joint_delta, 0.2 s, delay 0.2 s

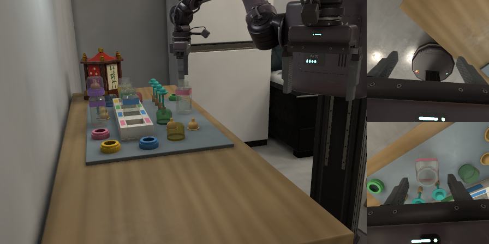R joints 48 147 -50 130 -75 33 -29, 176 -500 162, 0 0 -100, 87 49 0, 73. L joints 140 17 -125 90 -75 47 154, 501 104 230, 0 0 -100, 0 -100 0, 110. Torso joints 572. Base. Camera 1180 332 384, -73 -61 -30, -63 77 -3

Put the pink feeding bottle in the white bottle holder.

R509494479503511482522500 L500500500501500500500500 B500500500
